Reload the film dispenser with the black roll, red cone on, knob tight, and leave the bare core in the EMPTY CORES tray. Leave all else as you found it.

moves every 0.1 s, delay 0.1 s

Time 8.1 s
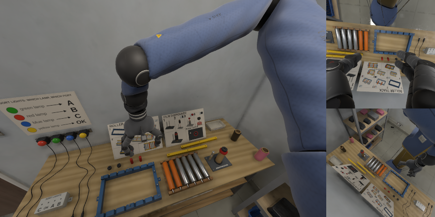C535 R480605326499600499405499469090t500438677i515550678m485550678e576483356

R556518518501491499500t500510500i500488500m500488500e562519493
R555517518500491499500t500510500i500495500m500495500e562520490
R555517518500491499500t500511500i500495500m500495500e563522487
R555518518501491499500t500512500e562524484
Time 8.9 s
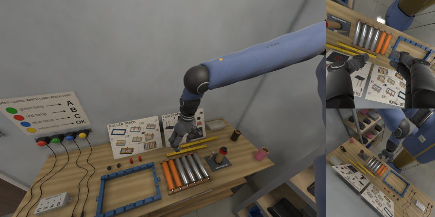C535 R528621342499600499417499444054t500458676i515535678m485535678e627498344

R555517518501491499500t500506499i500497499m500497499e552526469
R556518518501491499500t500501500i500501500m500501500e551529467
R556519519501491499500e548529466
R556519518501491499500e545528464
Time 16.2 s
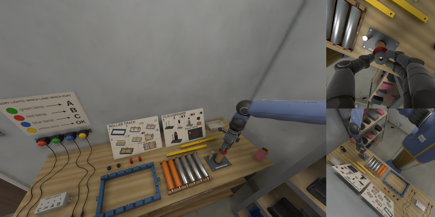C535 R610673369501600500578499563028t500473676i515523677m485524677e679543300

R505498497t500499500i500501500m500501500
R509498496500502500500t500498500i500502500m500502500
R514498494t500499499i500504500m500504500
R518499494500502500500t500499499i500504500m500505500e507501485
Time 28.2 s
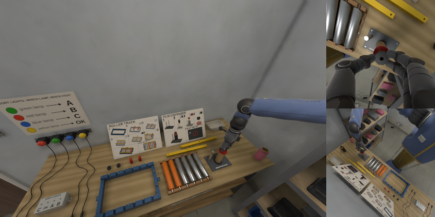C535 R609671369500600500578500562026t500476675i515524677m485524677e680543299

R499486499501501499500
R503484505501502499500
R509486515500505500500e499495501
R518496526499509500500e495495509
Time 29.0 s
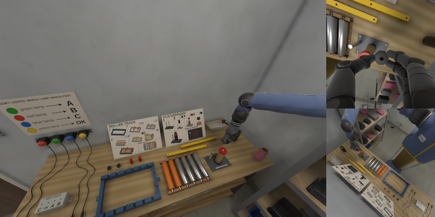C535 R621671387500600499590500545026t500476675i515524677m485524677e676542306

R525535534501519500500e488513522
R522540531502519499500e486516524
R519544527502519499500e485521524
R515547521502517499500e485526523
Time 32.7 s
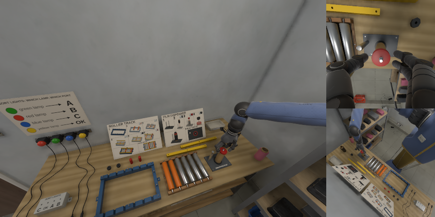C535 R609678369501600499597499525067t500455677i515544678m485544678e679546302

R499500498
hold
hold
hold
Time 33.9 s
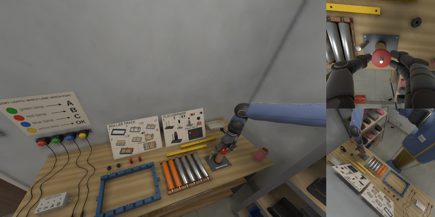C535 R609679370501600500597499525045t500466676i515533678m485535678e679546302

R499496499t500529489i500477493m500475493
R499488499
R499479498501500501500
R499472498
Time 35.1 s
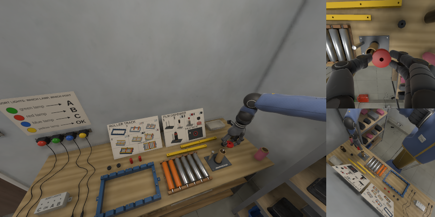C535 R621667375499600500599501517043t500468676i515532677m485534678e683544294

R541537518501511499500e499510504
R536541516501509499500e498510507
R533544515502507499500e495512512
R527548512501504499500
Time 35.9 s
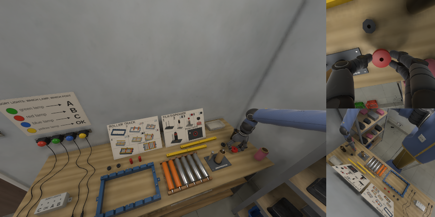C535 R648703387500600498600500498043t500468676i515532677m485534678e678555303

R499513499502500500500e500517499
R498506498e501513498
R499501498
hold
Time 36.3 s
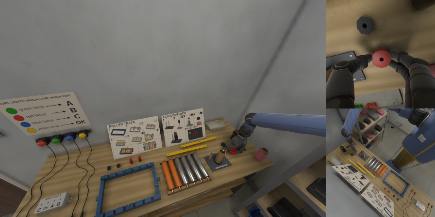C535 R648709387500600500600500498043t500468676i515532677m485534678e678559303

hold
Rt500522493i500482495m500481495
R499497499t500507498i500494499m500493499
Rt500499500i500501500m500501500
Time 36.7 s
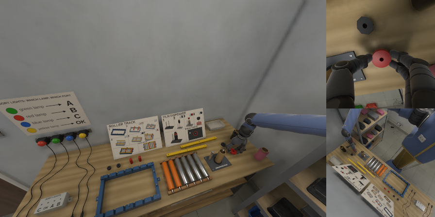C535 R648709388500600500600500498043t500467676i515533677m485534678e678559303

R499495499t500498500i500502500m500502500
R499487499t500498500i500503500m500503500
R498478499500501500500t500497500i500504500m500504500
R493470496500505500500t500493500i500506500m500506500
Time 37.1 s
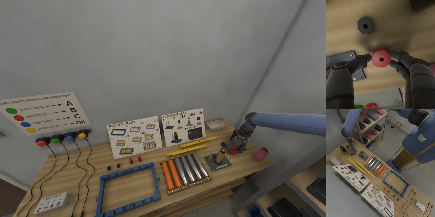C535 R648706388500600501600500498050t500464676i515535678m485537678e679558301

R486465493500511500500m500504500
R476459489500519500500
R468456484499525500500
R461456482499528500500e502490494
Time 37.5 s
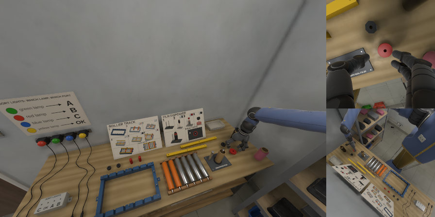C535 R641691385500600501597500478060t500458676i515540678m485541678e682554295

R458458481499529501500e500490498
R456461480499524501500e500492499
R455464479499518501500e498491503
R455473479499510500500
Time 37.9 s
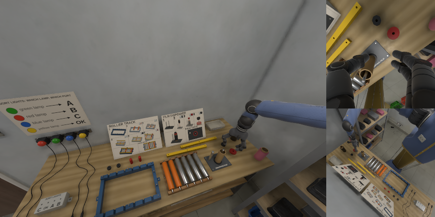C535 R627676378500600501585501447061t500458676i515541678m485541678e683551293

R459483481
R470502485
R482516491
R491528496
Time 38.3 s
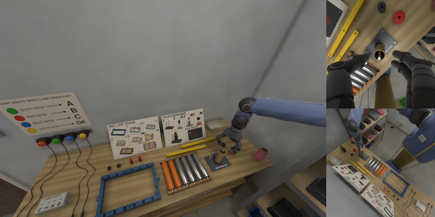C535 R611672371501600501579500439061t500458676i515541678m485541678e681551298

R497532498
R499526498
R499515498
R499506498
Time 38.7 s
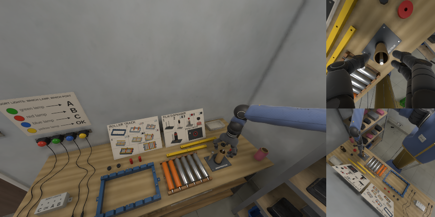C535 R609683370500600500579500439061t500458676i515541678m485541678e679554301

R499502499
hold
hold
hold
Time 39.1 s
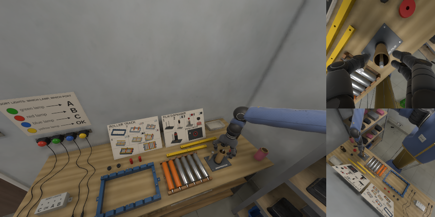C535 R610685370500600500580500439061t500458676i515541678m485541678e680555301

Rt500508500i500492500m500492500
Rt500511500i500488500m500488500
Rt500511500i500489500m500488500
Rt500511500i500489500m500489500
Rt500506499i500496499m500495499
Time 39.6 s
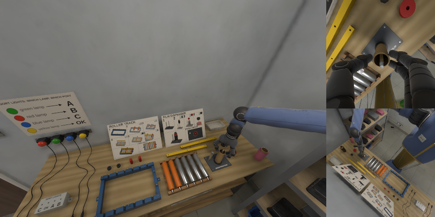C535 R610685370500600500580500439039t500468676i515530678m485530678e680555301

Rt500516495i500489497m500488496
Rt500526489i500481493m500480492
Rt500527489i500479493m500478492
R499493498t500528489i500478493m500476492
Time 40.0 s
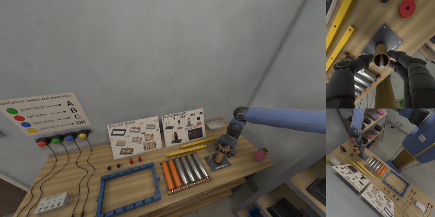C535 R609685370500600500580500439034t500472675i515528677m485529678e680555301

R499483498e501493496
R498470499
R499457499
R499449499
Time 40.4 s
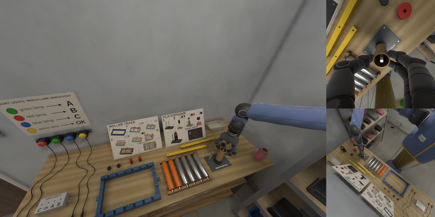C535 R609676370500600501580500439034t500472675i515527677m485528678e680552299

R499446499499500500500
R498446499e503483492
R498447499
R499454501499501500500
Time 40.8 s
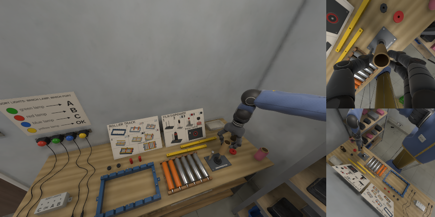C535 R609654370500600501580501439034t500472675i515527677m485528678e682545295

R501465505499503500500e499483499
R504479517499506500500e493476509
R507488534499511500500e487475520
R510497548499516499500e484483528
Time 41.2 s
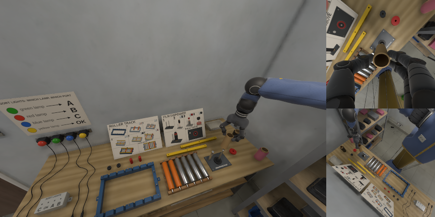C535 R611642375499600500576501434034t500472675i515527677m485528678e681538295

R512503556500520499500e482493532
R513507558500524499500e480498535
R514509558501526500500e479501535
R513511557501528500500e477503536
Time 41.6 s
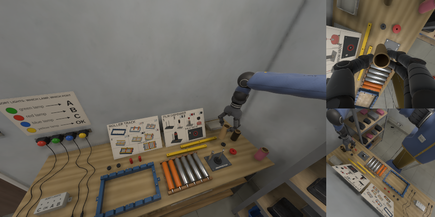C535 R617645402499600499548499412034t500472675i515527677m485528678e671532312

R513513556502529499500e475507537
R513514557502529499500e472510539
R513516557502529499500e470512539
R513517557501529499500
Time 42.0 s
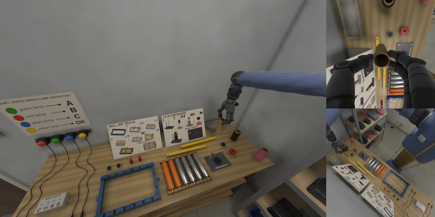C535 R623650423499600499513499401034t500472675i515527677m485528678e663534324

R513519556501529499500
R512520555502527499500
R512523554502526499500
R511524550502523499500
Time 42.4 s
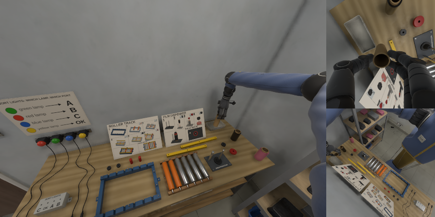C535 R629660449499600498469498405034t500472675i515527677m485528678e643543345

R510526545502519499500e445533541
R508525534502514499500e448529534
R504520520502509498500e462525523
R501514507501505498500e478520513
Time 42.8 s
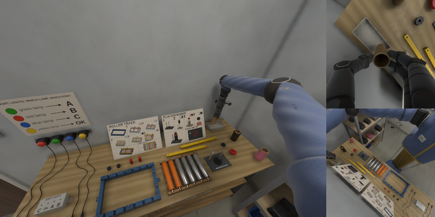C535 R633671464499600499450498413034t500472675i515527677m485528678e627553356

R500508499501502499500e487517507
R500501498e490510506
hold
hold
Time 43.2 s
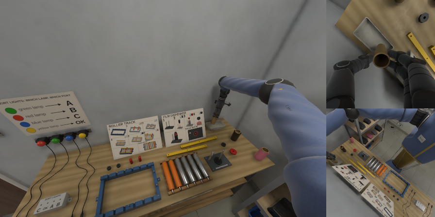C535 R633673465500600500448500415034t500472675i515527677m485528678e623554359

hold
hold
R499508497
R499518497
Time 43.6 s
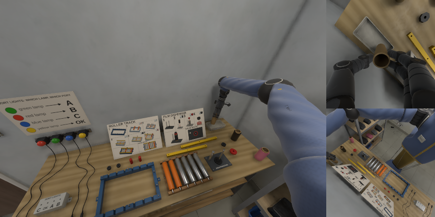C535 R633673466500600500448500415034t500472675i515527677m485528678e623554359

R499527497
R498528498
R499523498
R499514497
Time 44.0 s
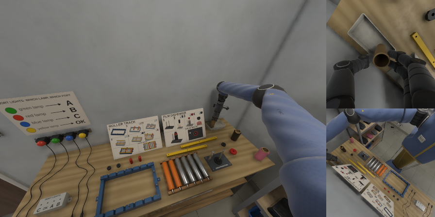C535 R633685465500600499448499415034t500472675i515527677m485528678e620561360

R499506496
hold
hold
hold
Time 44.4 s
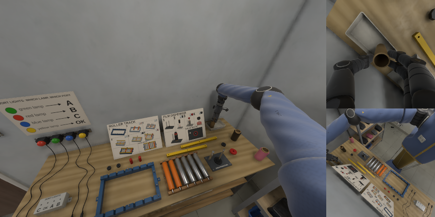C535 R633687466500600500448500415034t500472675i515527677m485528678e620564361

R499500498t500521493i500483495m500482495
R499499498t500507498i500494499m500494499
R499498497t500499500i500501500m500501500
R499496497t500498500i500502500m500502500
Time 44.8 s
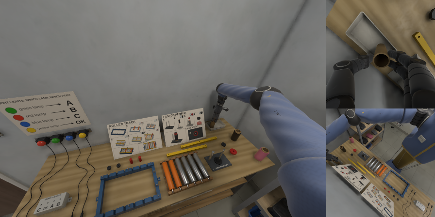C535 R633687466500600500448500415036t500470676i515528678m485529678e620564361

R499489497t500497500i500503500m500503500
R499480496t500497500i500504500m500504500
R502472494t500487500i500513500m500512500
R507469489t500484501i500517500m500515500
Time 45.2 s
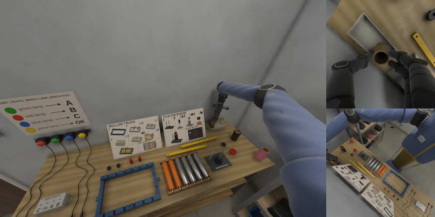C535 R633682465500600500448500415043t500467676i515532678m485533678e621561360

R516470479
R527473469i500507500m500507500
R535478461
R538483458t500499500
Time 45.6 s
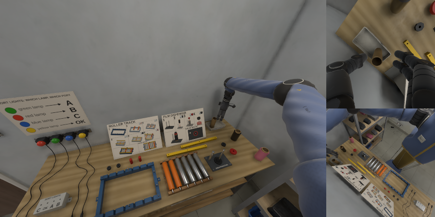C535 R644670454500600501448501415072t500452677i515547678m485547678e640550348

R539488457
R539492457e535494468
R538496458e530496470
R538501458
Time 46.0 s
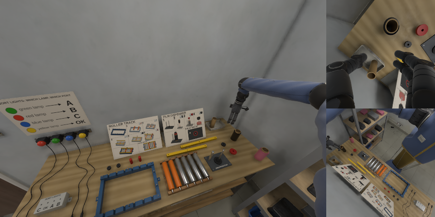C535 R658668439500600501448501415073t500452677i515547678m485547678e654547336

R534508463
R528514469
R516515481
R506513491
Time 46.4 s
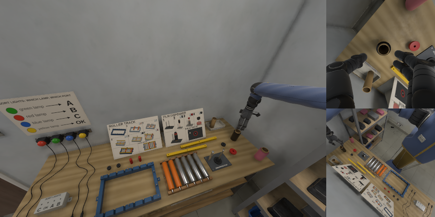C535 R671672426500600500448500415073t500452677i515547678m485547678e665547323

R499508498
R498503499
hold
hold
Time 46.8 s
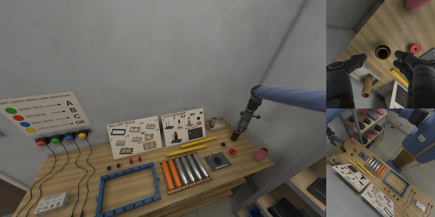C535 R672676425500600500448500415073t500452677i515547678m485547678e666549321

R500498498
hold
R498503498t500502500i500498500m500498500
R495512497t500509499i500493500m500493500
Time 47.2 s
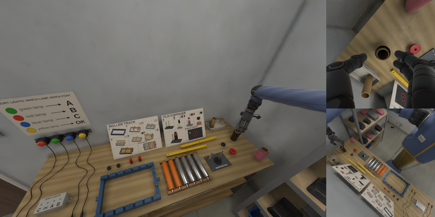C535 R672676425500600500448500415073t500452677i515547678m485547678e666550322

R495521496t500503500i500498500m500497500
R496528497t500511498i500491499m500491499
R498528498t500497500i500502500m500501500
R498521499
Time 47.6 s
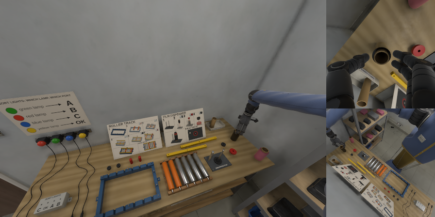C535 R671686424500600499448499415058t500460676i515540677m485540678e665554323

R499512499
hold
Rm500501500
hold
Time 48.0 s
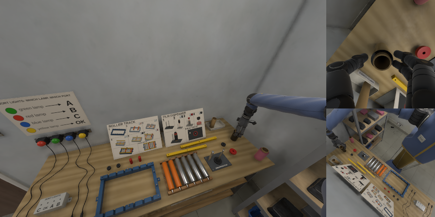C535 R671691424500600500448500415067t500454676i515544678m485544678e664557324

R499498498
hold
Rt500504500i500496500m500496500
Rt500512500i500488500m500488500
Rm500488500
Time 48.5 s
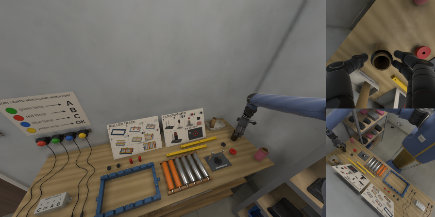C535 R671691424500600500448500415066t500455676i515544678m485543678e664557324

Rt500501500i500499500m500499500
Rt500506498i500497499m500496498
Rt500518495i500488497m500487496
Rt500528491i500479494m500478494
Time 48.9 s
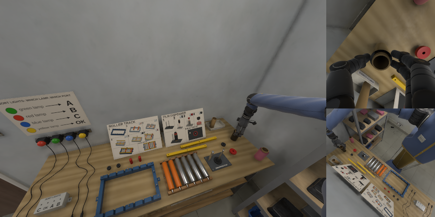C535 R671691424500600500448500415051t500463676i515536678m485536678e664557324

hold
R499495499t500529491i500477494m500475494
R499487498e497495505
R498478497i500477494
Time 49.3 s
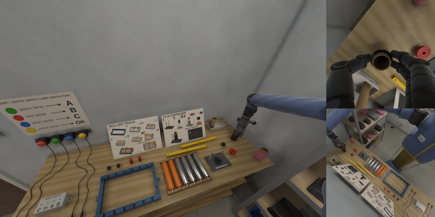C535 R671691424500600500448500415047t500465676i515535677m485536678e665556323

R493470494t500528490m500475493
R486466488500499500500
R476462479
R468462470
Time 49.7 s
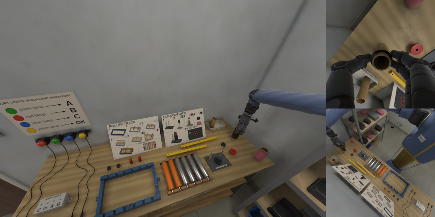C535 R668681422500600500448500414047t500465676i515535677m485535678e668551319

R462462465
R460464464
R459467463e512490478
R458468463
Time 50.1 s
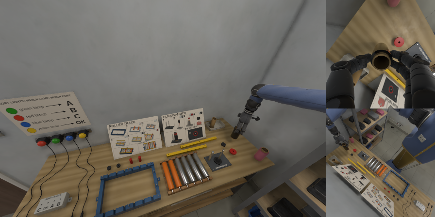C535 R654666409501600501449501414047t500465676i515535677m485535678e676546306

R457469462
R456471461
R456473460
R456474460e504495490
